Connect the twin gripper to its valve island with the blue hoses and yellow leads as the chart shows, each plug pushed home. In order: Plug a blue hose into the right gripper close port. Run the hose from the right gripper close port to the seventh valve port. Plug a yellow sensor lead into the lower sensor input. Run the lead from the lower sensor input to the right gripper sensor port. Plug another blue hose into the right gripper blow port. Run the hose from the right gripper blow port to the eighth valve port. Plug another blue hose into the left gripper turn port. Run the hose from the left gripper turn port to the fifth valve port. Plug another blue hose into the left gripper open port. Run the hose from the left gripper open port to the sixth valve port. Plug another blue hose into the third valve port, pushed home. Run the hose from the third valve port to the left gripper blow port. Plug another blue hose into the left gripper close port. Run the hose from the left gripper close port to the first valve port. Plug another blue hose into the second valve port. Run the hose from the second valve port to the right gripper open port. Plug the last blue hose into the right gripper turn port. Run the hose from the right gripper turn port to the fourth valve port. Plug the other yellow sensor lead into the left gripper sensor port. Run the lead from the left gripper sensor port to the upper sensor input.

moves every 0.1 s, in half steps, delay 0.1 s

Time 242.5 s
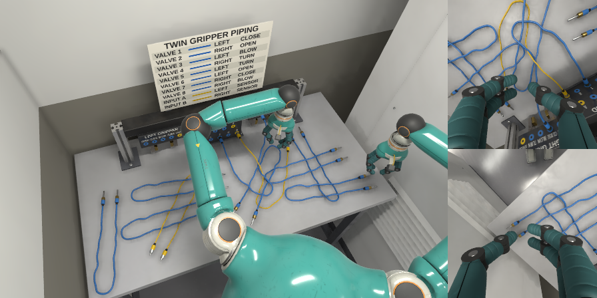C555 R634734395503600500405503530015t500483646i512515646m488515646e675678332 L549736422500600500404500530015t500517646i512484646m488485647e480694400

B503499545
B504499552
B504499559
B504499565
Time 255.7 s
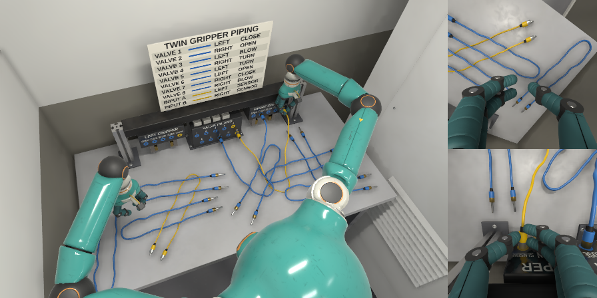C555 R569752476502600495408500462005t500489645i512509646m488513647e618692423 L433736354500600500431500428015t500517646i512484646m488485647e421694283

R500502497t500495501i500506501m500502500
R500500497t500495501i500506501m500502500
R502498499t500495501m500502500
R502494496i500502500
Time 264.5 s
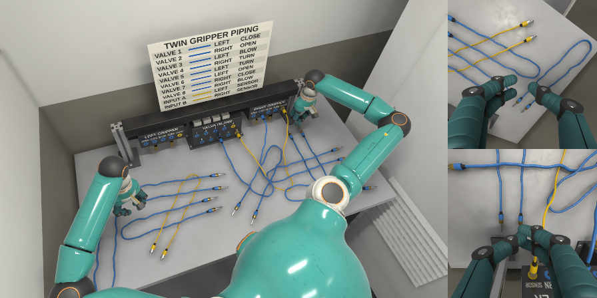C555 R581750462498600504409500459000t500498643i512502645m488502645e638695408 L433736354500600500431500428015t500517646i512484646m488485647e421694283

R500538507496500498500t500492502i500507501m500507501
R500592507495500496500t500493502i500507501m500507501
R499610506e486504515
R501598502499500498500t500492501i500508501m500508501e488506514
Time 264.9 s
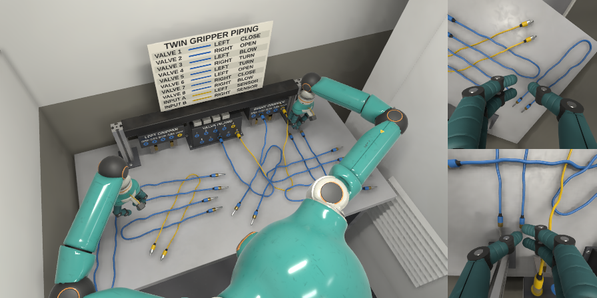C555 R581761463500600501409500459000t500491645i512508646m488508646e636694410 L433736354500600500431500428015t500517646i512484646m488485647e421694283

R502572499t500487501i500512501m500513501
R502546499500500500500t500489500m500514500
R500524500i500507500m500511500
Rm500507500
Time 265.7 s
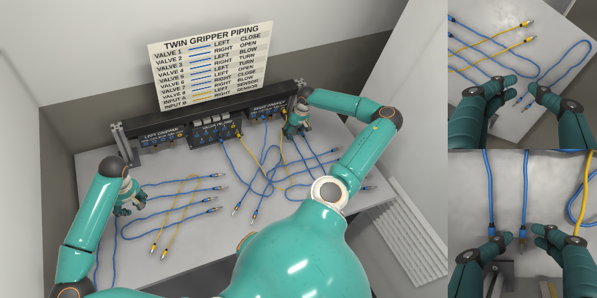C555 R581776463500600501409500459028t500478645i512521647m488526646e633695413 L433736354500600500431500428015t500517646i512484646m488485647e421694283

R497522502499518498500
R497526502500514500500m500495500
R498524501500506500500m500495500
R500522500t500502500i500498500m500499500
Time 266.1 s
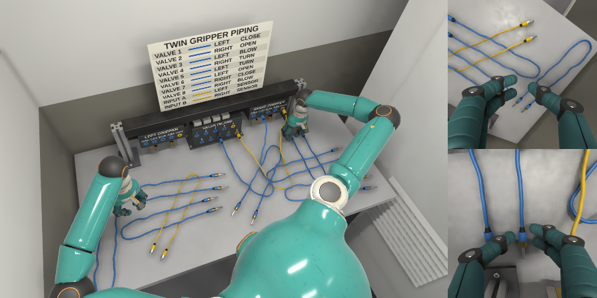C555 R581780463500600500405500468022t500481645i512518647m488521646e632695414 L433736354500600500431500428015t500517646i512484646m488485647e421694283

R500518500t500506498i500495499m500497499
R500512500t500499500i500501500m500498500
Rt500502500i500497500m500497500
Rt500502501i500496501m500497501
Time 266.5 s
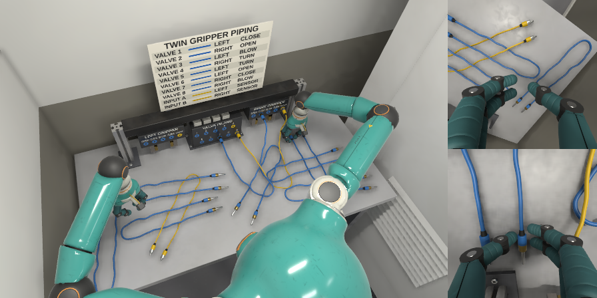C555 R580782463500600500405500468016t500484644i512515646m488518646e631695415 L433736354500600500431500428015t500517646i512484646m488485647e421694283

Rm500496501
Rt500504500i500495500m500496500
Rt500504500i500495500m500495500
Rt500504500i500495500m500495500
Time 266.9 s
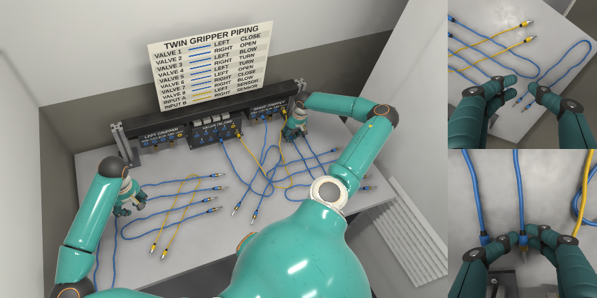C555 R580782463500600500405500468009t500486645i512511647m488515647e631695415 L433736354500600500431500428015t500517646i512484646m488485647e421694283

Rt500501500i500498500m500499500
Rt500507497i500494498m500494498
Rt500512495i500490496m500490496
Rt500514494i500489495m500489496
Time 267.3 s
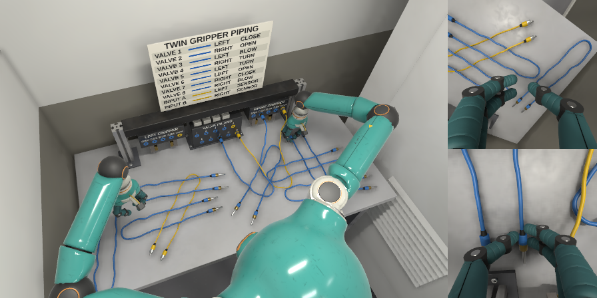C555 R580782463500600500405500468008t500487645i512510647m488514647e631695415 L433736354500600500431500428015t500517646i512484646m488485647e421694283

hold
hold
R503506500t500512495i500490496m500490497
R503504500
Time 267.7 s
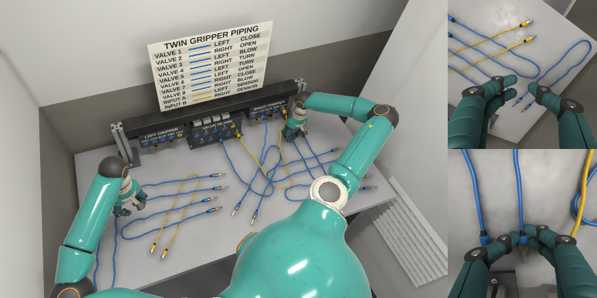C555 R580782463500600500405500468006t500488645i512509647m488513646e631695415 L433736354500600500431500428015t500517646i512484646m488485647e421694283

Rm500491496
Rt500511495i500491496
Rm500491497
hold
R502500499
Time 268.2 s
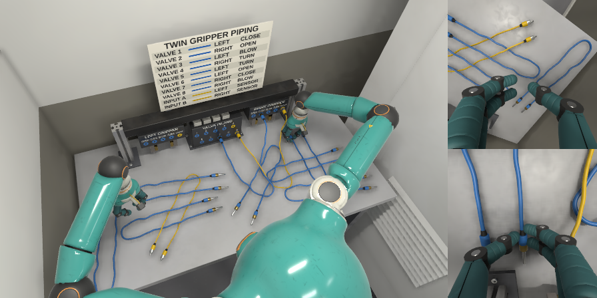C555 R581782463500600500405500468006t500488645i512510647m488513646e631695415 L433736354500600500431500428015t500517646i512484646m488485647e421694283

R503484498
R504460495
R502434496
R500416497
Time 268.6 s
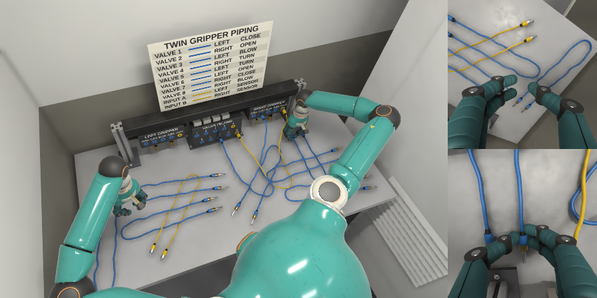C555 R581778463500600500405500468006t500488645i512510647m488513647e633695414 L433736354500600500431500428015t500517646i512484646m488485647e421694283

R499406498
R497404500501500502500e511508492
R498404497516500506500e529514475
R495408489534502510500
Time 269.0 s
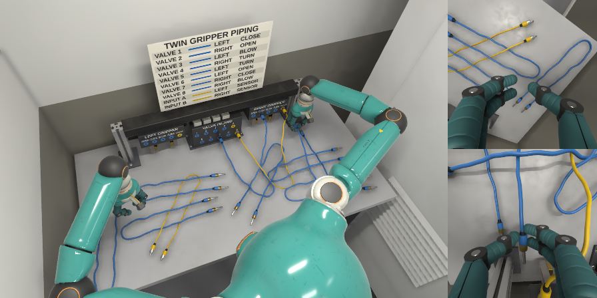C555 R581756462499600503405500468006t500488645i512510647m488513647e638696408 L433735354500600500431500428015t500517646i512484646m488485647e421694283

R477436467534504510500
R451460452527504510500
R427480463516504506500
R415492484506504501500
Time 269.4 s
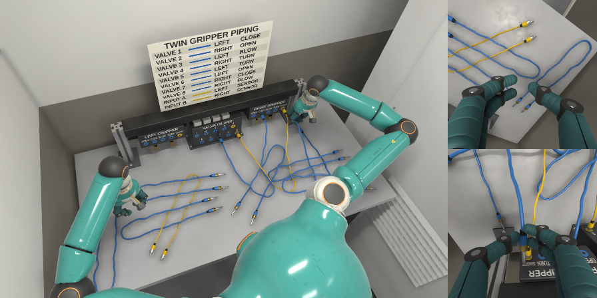C555 R576744456492597524405500470006t500488645i512510647m488513647e643698403 L433736354500600500431500428015t500517646i512484646m488485647e421694283

R424516503485504496500
R443538513467502492500
R465544520463500489500
R482538523467500492500
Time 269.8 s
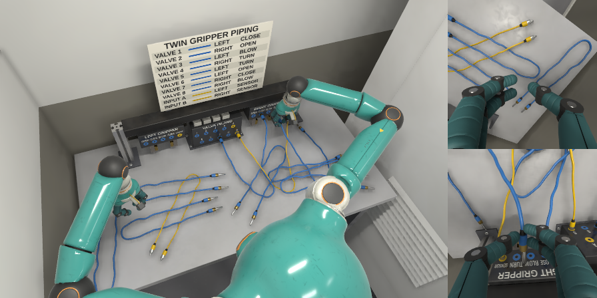C555 R559748456497599512404500472006t500488645i512509647m488513647e627692417 L433736354500600500431500428015t500517646i512484646m488485647e421694283

R492522516479500495500
R499508506
hold
Rt500503499i500496499
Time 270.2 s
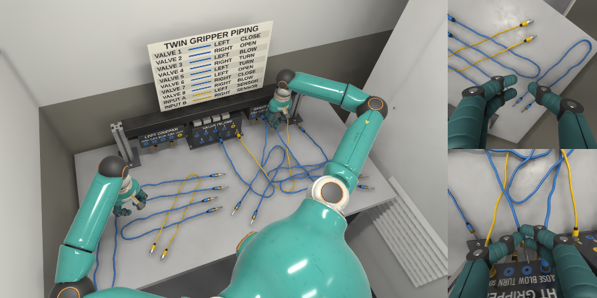C555 R557752458500600499404500472000t500495642i512504644m488507645e622691420 L433736354500600500431500428015t500517646i512484646m488485647e421694283

Rt500496504i500502503m500502503
Rt500497504i500500503m500500503
Rt500497503i500503502m500502502
R500488500t500497501i500505500m500502500
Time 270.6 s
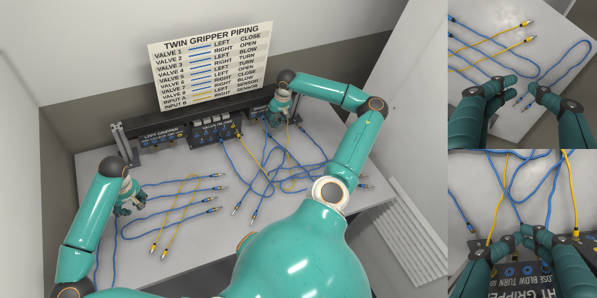C555 R558752458500600500404500472000t500493645i512505647m488507647e623692420 L433736354500600500431500428015t500517646i512484646m488485647e421694283

R500470500t500497500
R501462504510490503500i500503500
R500468510525472507500
R503510505535462507500
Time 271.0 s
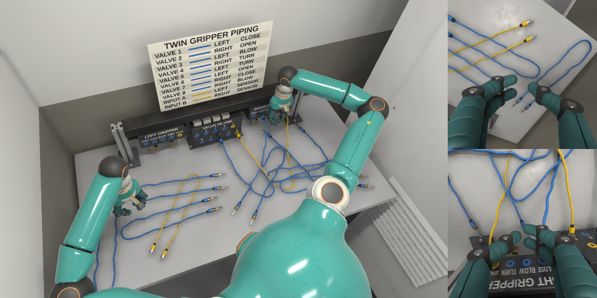C555 R558747459499600503405500470002t500490646i512509647m488509647e624691419 L433736354500600500431500428015t500517646i512484646m488485647e421694283

R507566493536460506500
R506600488528470505500
R501606492516484501500t500499500i500501500m500501500
R496594508506492501500t500491500i500509500m500509500
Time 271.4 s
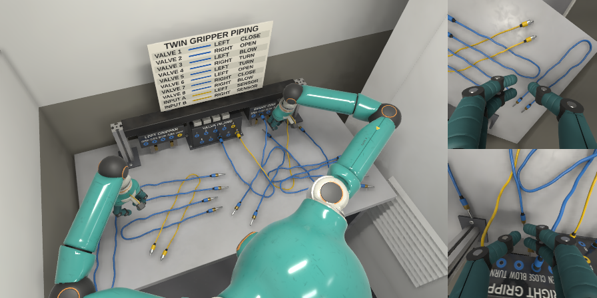C555 R558757459491596525416506446003t500489646i512509647m488509647e632693414 L433736354500600500431500428015t500517646i512484646m488485647e421694283

R489572530t500489500i500511500m500513500
R487552541m500513500
R487534536m500510500
R492520523502502499500m500506500
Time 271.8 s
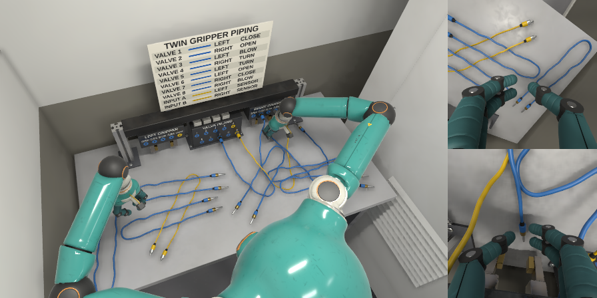C555 R557774464489596527418507443022t500480646i512519647m488520647e627694418 L433736354500600500431500428015t500517646i512484646m488485647e421694283

R496508512i500501500
Rm500501500
Rm500499500
Rm500498500
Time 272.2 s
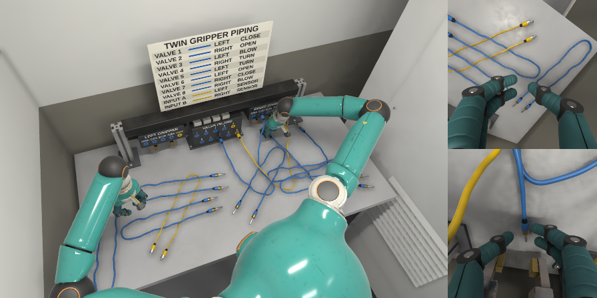C555 R556776467490595528418507444028t500478646i512521647m488526647e625694419 L433736354500600500431500428015t500517646i512484646m488485647e421694283

R499500496499500498500t500503500i500497500m500496500
R505500487496500498500m500495500
R512500479495500496500t500502500i500498500m500495500
R514500478495498496500t500502500i500498500m500499500
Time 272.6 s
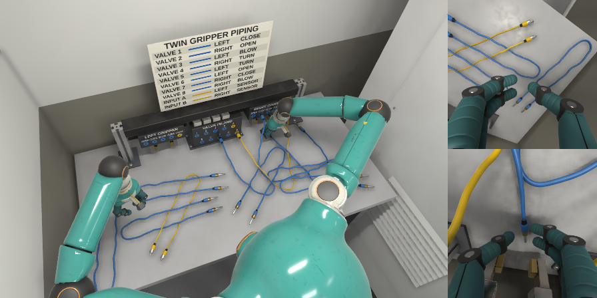C555 R556776466490596527418507443023t500480646i512519647m488522647e626694419 L433736354500600500431500428015t500517646i512484646m488485647e421694283

R513500476495498496500t500501500i500499500m500497500
R514502478496498498500t500499500i500500499
R512508482496500498500t500499500i500501500m500498500
R507520490
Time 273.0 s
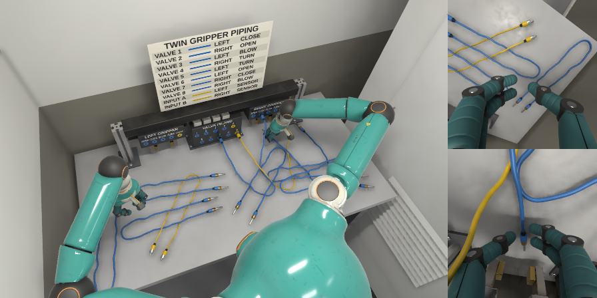C555 R559777460491597523419507442020t500481646i512517646m488518647e628694417 L433736354500600500431500428015t500517646i512484646m488485647e421694283

R503524498
R500518500
R498508504
R491502511
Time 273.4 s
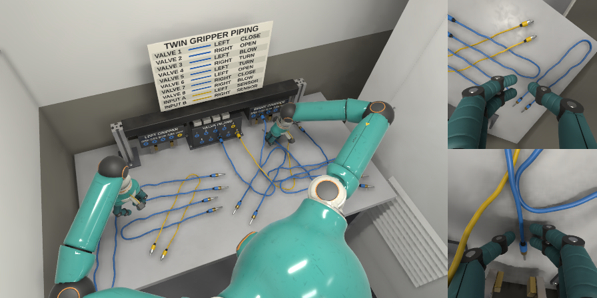C555 R560781459492597522419507442020t500481646i512518647m488518646e628694418 L433736354500600500431500428015t500517646i512484646m488485647e421694283

R487500519
R485500520
R485500520
R485500520
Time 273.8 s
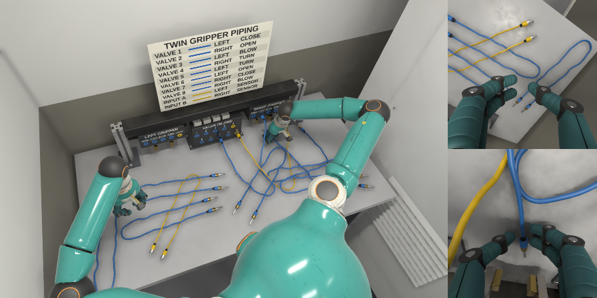C555 R557781463492597522419507442020t500481646i512518647m488518646e624695420 L433736354500600500431500428015t500517646i512484646m488485647e421694283

R487502516
R494504509
R498506504
R500506503500500500500
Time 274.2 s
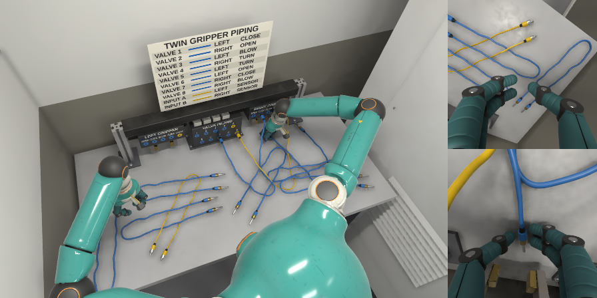C555 R555781466492597523419507442020t500481646i512518646m488518646e622695422 L433736354500600500431500428015t500517646i512484646m488485647e421694283

hold
hold
Rt500505500i500497501m500495500
hold
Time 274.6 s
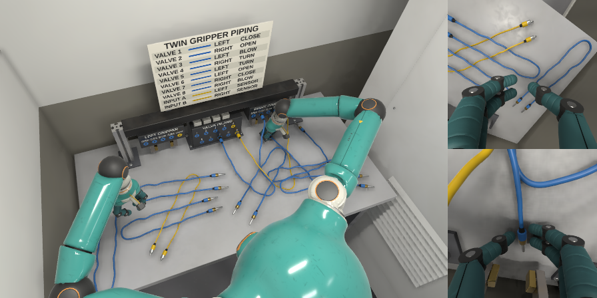C555 R555781466491597523419506442019t500481646i512517646m488518647e622695422 L433736354500600500431500428015t500517646i512484646m488485647e421694283

R501504502t500505500i500497501m500495500
Rt500505500i500496501m500495500
Rt500505500i500496500m500495500
Rt500501500i500500501m500495500
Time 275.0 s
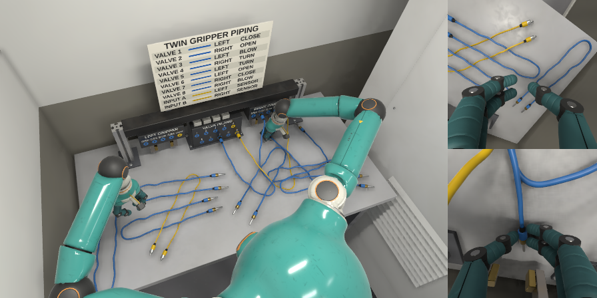C555 R555781466491597523419506442009t500487646i512514647m488512647e622695421 L433736354500600500431500428015t500517646i512484646m488485647e421694283

Rt500505498i500497499m500497499
Rt500510495i500493497m500494497
Rt500507497i500496498m500497498
hold
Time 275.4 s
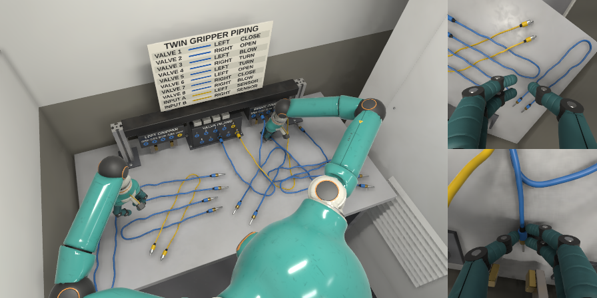C555 R555781466491597523419506442007t500488645i512513646m488511647e622695421 L433736354500600500431500428015t500517646i512484646m488485647e421694283

Rt500505498
hold
hold
R504506492489500495500
R507506483481500491500
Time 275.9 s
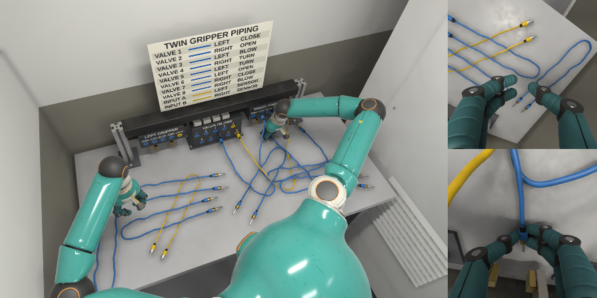C555 R555781466491597523419506442007t500488645i512513646m488511647e622695421 L433736354500600500431500428015t500517646i512484646m488485647e421694283

R508506477479502491500
R509508474477502492500
R509508471476500490500
R510510473479500491500
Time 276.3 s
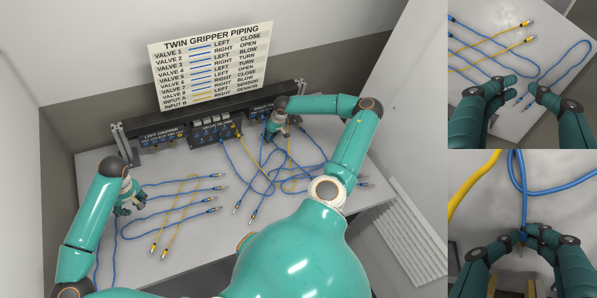C555 R557782462495599510419502441007t500488645i512513646m488511646e621695423 L433736354500600500431500428015t500517646i512484646m488485647e421694283

R507510483487500492500
R505508489
hold
Rt500506498i500496499m500495499
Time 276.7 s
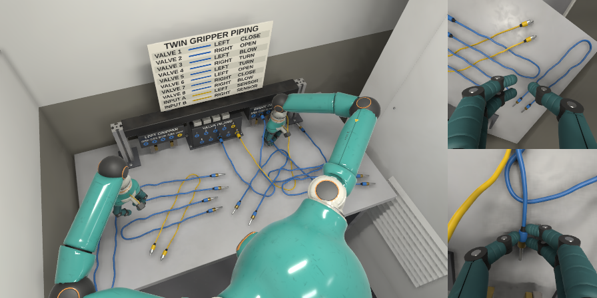C555 R558782458500600501419500441007t500488645i512512646m488512646e619695424 L433736354500600500431500428015t500517646i512484646m488485647e421694283

R502508496t500507497i500495499m500494498
hold
Rt500508497i500494498m500493498
R500504497t500505498i500497498m500496498
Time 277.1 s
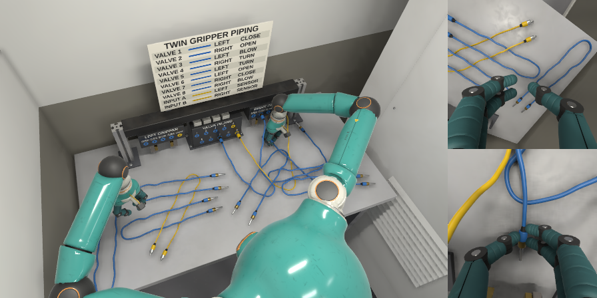C555 R558782458500600501419500441006t500489645i512512646m488512646e619695424 L433736354500600500431500428015t500517646i512484646m488485647e421694283

R497500500500500500500t500498500i500501500m500501500
Rt500494500i500504500m500505500
Rt500494501i500505501m500505501
R500500500t500495501m500505501
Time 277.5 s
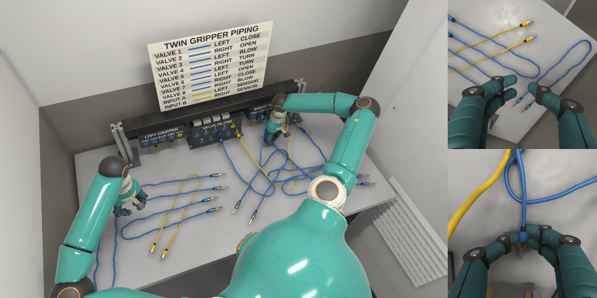C555 R557782458499600501419500441010t500486645i512513646m488513646e619695424 L433736354500600500431500428015t500517646i512484646m488485647e421694283

R500498500m500502500
Rt500499500
hold
hold
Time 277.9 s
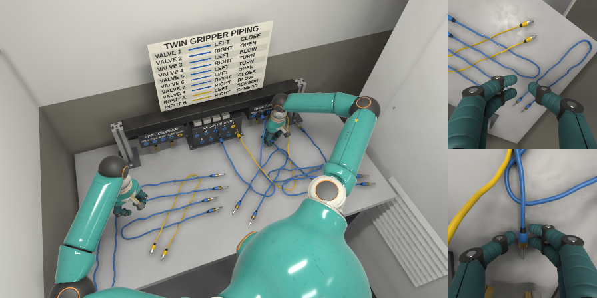C555 R558782458499600501419500441019t500481645i512517647m488517646e619695424 L433736354500600500431500428015t500517646i512484646m488485647e421694283

R499500498499504498500
R499502496499506498500
R500506497
R500510500
R500508500
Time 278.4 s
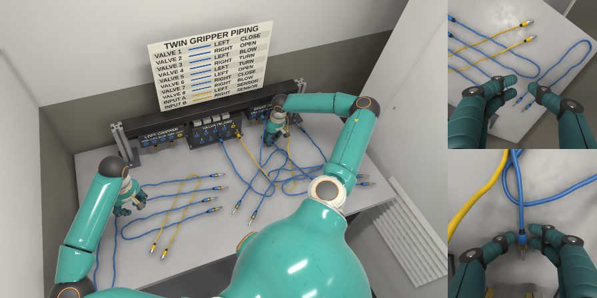C555 R558782458500600500417500443019t500481645i512517647m488517646e619695424 L433736354500600500431500428015t500517646i512484646m488485647e421694283

hold
Rt500505500i500495500m500496500
hold
Ri500495500m500495500
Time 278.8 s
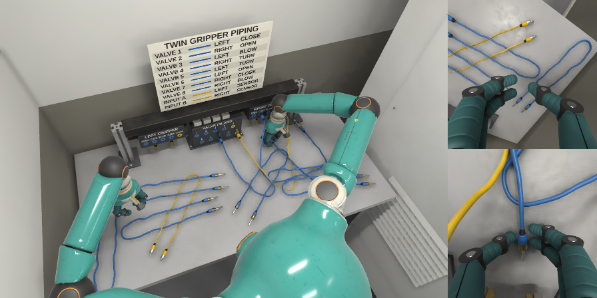C555 R558782458500600500417500444017t500482645i512517647m488516646e619695424 L433736354500600500431500428015t500517646i512484646m488485647e421694283

Rt500505500i500495500m500495500
Rt500499500i500495500m500501500
Ri500495500m500501500
Rt500504499i500498499m500497499
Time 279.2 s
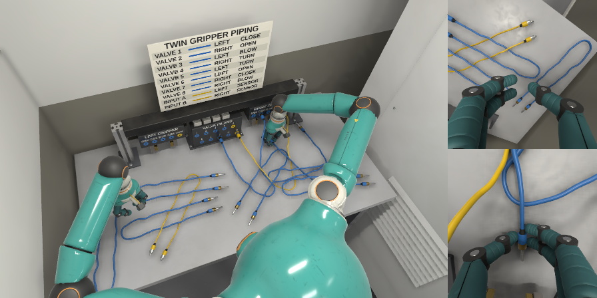C555 R557782458500600500417500443010t500485646i512511647m488514647e619695424 L433736354500600500431500428015t500517646i512484646m488485647e421694283

Rt500509497i500495498m500493498
Rt500514495i500492496m500489496
Rt500514494i500491496
Rm500490496
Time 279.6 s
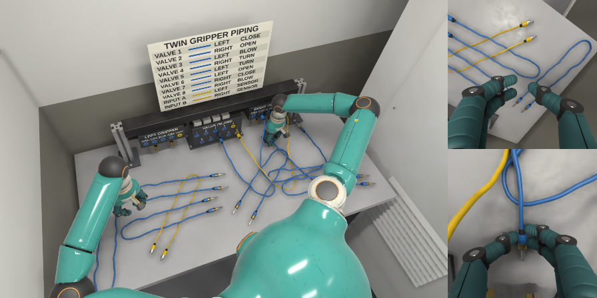C555 R558782458500600500417500444008t500486645i512510646m488512646e619695424 L433736354500600500431500428015t500517646i512484646m488485647e421694283

Rt500514494i500490496m500489496
Rt500515494
R499504498m500488496
hold
hold
